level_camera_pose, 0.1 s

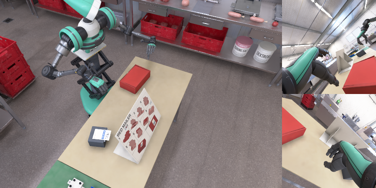R -274 1154 1008, 19 98 -8, 91 -21 -36, 21, tips 15 29 125, 21 65 126, 4 65 125, -13 65 122, -27 67 109. L 74 1122 1384, -14 49 -86, 8 87 49, 96, tips 15 12 123, 21 -106 124, 4 -107 125, -12 -107 122, -28 -105 102. Base. Camera 2119, 1 77 64, 100 -1 0
R432789502519598492591479464021t500500500i500500500m500500500r500500500l500500500 L518780596486549414508587549096t500500500i500500500m500500500r500500500l500500500 B500500500

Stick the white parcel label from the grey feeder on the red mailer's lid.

R431789501519598492591479464020 L518780595486550414509587549096i499501500 B508472495
